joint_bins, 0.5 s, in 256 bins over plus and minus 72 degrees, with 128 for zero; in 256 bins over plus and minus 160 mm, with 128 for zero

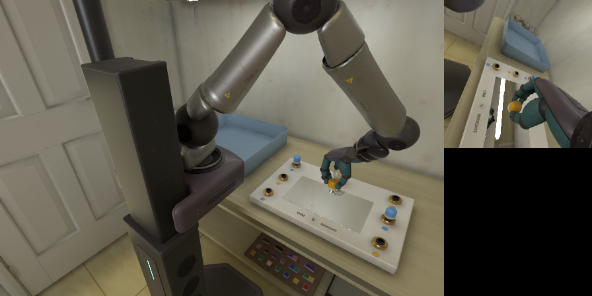R joints 77 43 22 98 17 64 -136, 316 -290 153, 1 0 -100, 39 92 0, 18, tips 15 29 124, 24 61 125, 6 62 125, -10 43 56, -22 42 51. Torso joints 707. Base. Camera -309 -426 606, 64 59 -49, 65 -75 -5

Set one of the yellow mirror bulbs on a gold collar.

131 153 122 85 117 151 119 8 128 128 128 127 128 127 128 128 128 128 128 128 128 128 128 128 128 128 128
